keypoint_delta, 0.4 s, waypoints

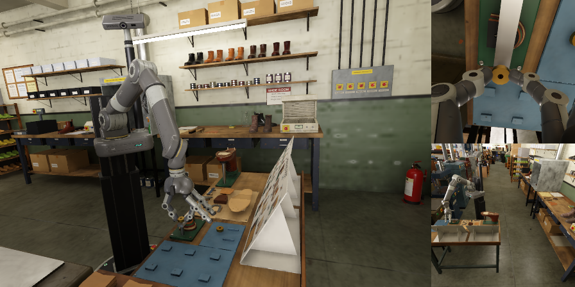R -165 474 875, 0 100 1, 97 0 -23, 22, tips 0 -28 175, 30 120 161, 0 18 177, -30 123 159. Base. Camera 1367, -1 21 98, 100 7 0

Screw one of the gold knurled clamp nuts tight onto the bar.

R499500497530499515471499485t500515495i500500500m500480491r500500500 B500500500
